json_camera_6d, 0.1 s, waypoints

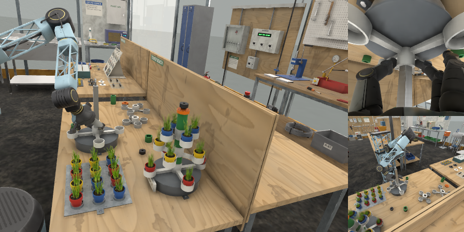R -415 62 1217, 18 50 85, -91 -23 33, 42, tips 0 -34 175, 30 100 174, 0 31 177, -30 100 174. Camera 1408, 10 -92 -37
{"arm": {"position": [-0.415, 0.062, 1.217], "rotation": [-0.365, 0.833, -0.416, -0.913, -0.235, 0.332], "gripper": 0.042, "thumb": [0.000, -0.034, 0.175], "index": [0.030, 0.100, 0.174], "middle": [0.000, 0.031, 0.177], "ring": [-0.030, 0.100, 0.174]}}

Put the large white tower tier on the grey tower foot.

{"arm": {"position": [-0.416, 0.063, 1.217], "rotation": [-0.367, 0.827, -0.426, -0.913, -0.233, 0.334], "gripper": 0.029, "thumb": [0.000, -0.023, 0.172], "index": [0.030, 0.100, 0.175], "middle": [0.000, 0.015, 0.172], "ring": [-0.030, 0.100, 0.175]}}
